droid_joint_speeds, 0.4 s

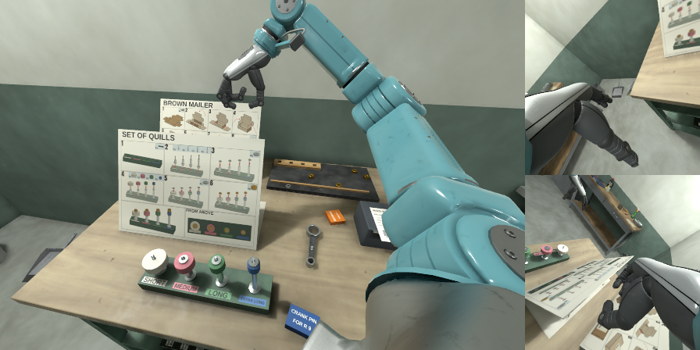R joints 114 61 -67 74 108 -93 -30, 534 -379 1150, 0 0 -100, 64 77 1, 17, tips 17 25 106, 17 69 108, 7 43 74. L joints 63 41 -30 122 46 -109 45, 516 236 1001, 0 0 -100, -100 0 0, 96, tips 15 12 123, 21 -106 124, 4 -106 125. Torso joints 241. Base. Head -46 36. Camera 157 -62 1310, 56 -58 -59, -72 -70 0

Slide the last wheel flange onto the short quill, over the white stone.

[-0.30, 0.34, 0.07, -0.21, 0.08, -0.04, -0.64, 0.82, 0.000, 0.000, 0.000, 0.000, 0.000, 0.000, 0.000, 0.000, 0.000, 0.00, 0.00, 0.00, 0.00, 0.00, 0.00, 0.00, 0.00, 0.000, 0.000, 0.000, 0.000, 0.000, 0.000, 0.000, 0.000, 0.000, 0.000, 0.000, 0.000, 0.000, 0.00, 0.00]
